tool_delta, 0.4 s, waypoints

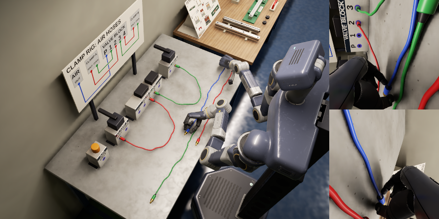R 437 1345 1301, 34 71 62, -87 0 49, 9, tips 15 30 124, 16 65 125, 6 44 74, -10 40 66, -21 39 60. L 162 1344 802, -40 70 -58, 82 0 -57, 11, tips 15 -28 124, 15 -65 126, 6 -44 74, -10 -40 66, -21 -39 59. Base. Camera 1357, 2 82 57, 100 -2 0

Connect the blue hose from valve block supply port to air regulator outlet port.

R501500501500500500491t500507501i501493501m500500500r500500499l500500500 L501500501500499501489t499492500i501510500m500500500r500500500l499500500 B501500500
